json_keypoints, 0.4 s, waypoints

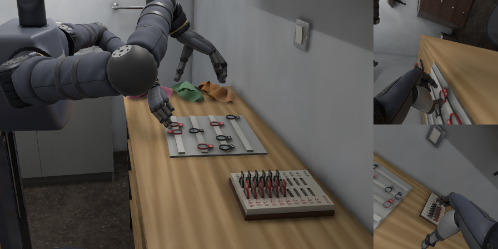R 495 -119 313, 0 0 -100, 100 0 0, 96, tips 15 -12 123, 21 106 124, 4 106 125, -13 107 122, -28 104 102. L 437 184 49, 58 -10 -81, 14 99 -3, 17, tips 15 -25 124, 15 -69 126, 6 -43 74, -10 -40 66, -22 -39 60. Base. Camera 335 -1170 627, 11 91 -39, 99 -11 3
{"right": {"points": [495.5, -119.3, 433.0, 437.4, -119.3, 313.1, 553.4, -119.3, 313.0], "thumb": [14.9, -12.0, 123.1], "index": [21.1, 105.6, 124.2], "middle": [4.0, 106.3, 125.3], "ring": [-12.5, 106.7, 121.6], "little": [-28.1, 104.4, 102.2]}, "left": {"points": [368.1, 196.6, 146.5, 439.6, 202.7, 48.6, 434.6, 166.3, 49.6], "thumb": [14.7, -24.5, 124.5], "index": [14.9, -69.3, 125.8], "middle": [6.3, -43.3, 74.1], "ring": [-9.8, -40.0, 66.1], "little": [-21.5, -39.1, 59.5]}, "base": [0.0, 0.0, 0.000]}

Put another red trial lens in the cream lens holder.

{"right": {"points": [495.2, -119.2, 433.2, 437.1, -119.3, 313.2, 553.1, -119.2, 313.2]}, "left": {"points": [342.5, 202.0, 100.4, 436.9, 203.1, 24.0, 430.6, 166.9, 24.6], "thumb": [14.9, -24.8, 124.5], "index": [14.8, -69.6, 125.8], "middle": [6.1, -43.3, 74.0], "ring": [-10.1, -40.2, 66.1], "little": [-21.2, -38.9, 60.1]}}
